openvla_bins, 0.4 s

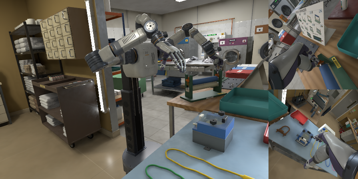R 186 -100 788, 8 96 26, 74 11 -66, 96, tips 15 -12 123, 21 106 124, 4 106 125, -13 107 122, -28 104 102. L 690 -163 1327, 8 97 23, -94 15 -30, 5, tips 16 -33 124, 16 -61 125, 7 -45 63, -10 -43 56, -22 -42 51. Base. Camera 444, -8 -96 -26

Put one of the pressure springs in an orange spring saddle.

128 128 128 128 128 128 255 128 128 128 128 128 128 128 128 128 128 128 128 128 128 128 128 133 130 128 128 128 0 128 128 128 128 128 128 128 128 128 128 128 128 128 128 128 128 128 128
